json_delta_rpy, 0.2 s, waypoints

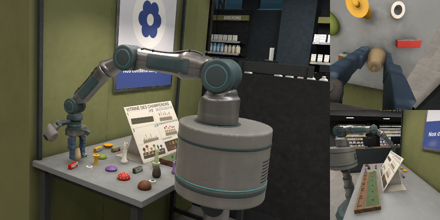R 734 -11 34, 1 0 -100, 11 99 0, 39. Base. Camera -357 1223 569, 44 -88 -17, -89 -46 7

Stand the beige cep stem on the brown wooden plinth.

{"arm": {"position": {"x": -11.3, "y": -4.1, "z": 41.6}, "rotation": {"roll": 0.0, "pitch": 0.2, "yaw": 0.0}, "grip": 0.32}}
